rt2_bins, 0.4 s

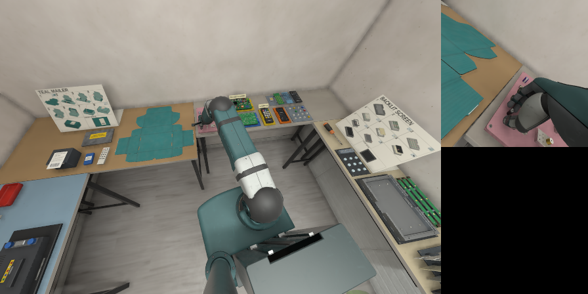R 750 50 829, 5 14 -99, 99 -14 3, 17, tips 15 31 124, 24 63 126, 6 63 125. Base. Camera 6 150 1684, 51 -18 -84, -32 -95 0

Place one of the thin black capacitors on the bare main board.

0 128 128 128 128 128 128 238 128 132 128 128 122 128 128 124 128 128 128 128
